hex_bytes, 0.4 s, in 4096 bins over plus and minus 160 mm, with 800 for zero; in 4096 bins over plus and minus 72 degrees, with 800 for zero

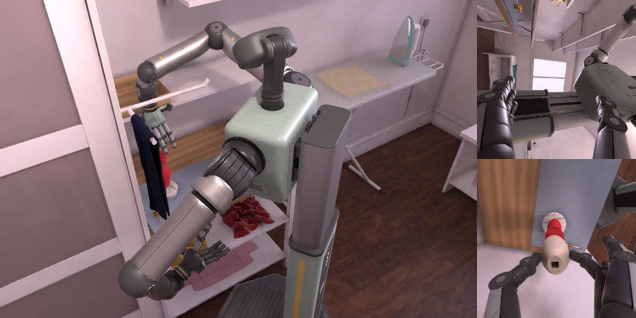R -342 977 1310, 2 100 -3, 76 -3 -65, 42, tips 0 -33 145, 23 78 145, 0 27 146, -23 81 144. L -102 1139 952, 69 -30 66, -28 -95 -15, 126, tips 0 76 145, 23 -74 147, 0 -74 147, -23 -74 147. Base. Camera 2004, -1 63 77, 100 2 0

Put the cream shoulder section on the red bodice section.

8017FC87A800800800C83800800800800800800800800800800800800800800800800800800000800800800800800800800800800800800800800800800
